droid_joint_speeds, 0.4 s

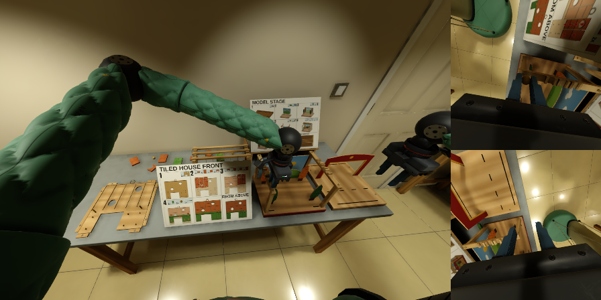R joints 87 107 -87 129 -90 89 112, 435 -623 292, 0 0 -100, -100 0 0, 40. L joints 102 2 -107 113 -85 71 18, 499 -239 226, 0 1 -100, 100 0 0, 17. Torso joints 756. Base. Camera 144 -17 720, 76 -7 -65, -9 -100 -1

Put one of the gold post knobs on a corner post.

[0.00, 0.00, 0.00, 0.00, 0.00, 0.00, 0.00, 0.64, -0.03, -0.04, -0.02, -0.02, -0.04, -0.02, 0.03, 1.00, 0.000, 0.000, 0.000, 0.000]
